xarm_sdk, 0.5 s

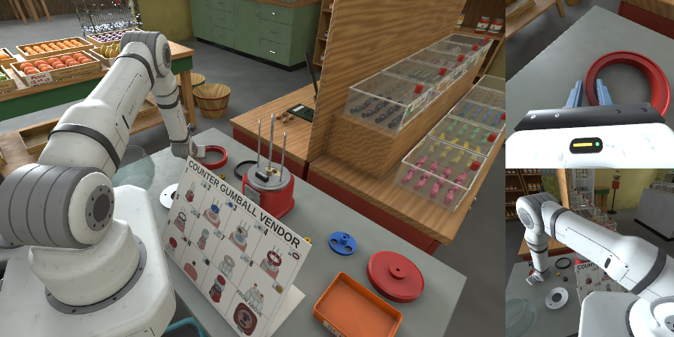R 381 606 25, 32 66 -68, 90 -44 0, 26. Base. Camera 191 -361 722, 34 70 -63, 91 -42 2
arm.set_servo_cartesian([380.9, 606.3, 24.6, -179.8, -47.2, 63.6])
arm.set_gripper_position(203)
base.move(0.0, 0.0, 0.0)

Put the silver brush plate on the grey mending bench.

arm.set_servo_cartesian([383.8, 600.2, 57.8, -179.7, -47.1, 61.9])
arm.set_gripper_position(465)
base.move(0.1, 0.0, 0.0)
